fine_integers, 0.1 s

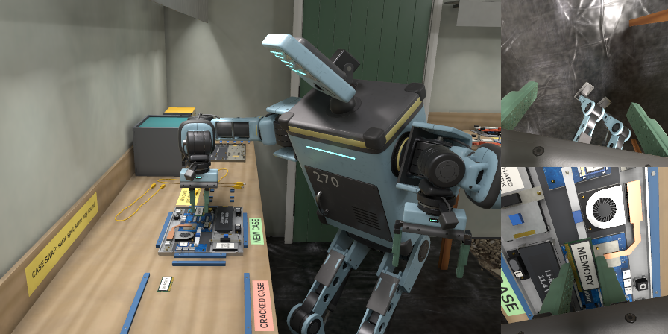R 403 -305 80, 0 0 -100, 76 -65 0, 29. L 334 389 153, 0 0 -100, 47 -88 0, 110. Base. Camera 1143 752 591, -64 -71 -28, -75 66 1
40302,-30476,8013,28504,13198,67,2915,33360,38912,15266,-30462,-7574,-9,11000,0,0,0

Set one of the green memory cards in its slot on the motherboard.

38257,-34876,7613,28494,13195,20,2592,33359,38914,15264,-30452,-7572,-9,11000,6,5,3
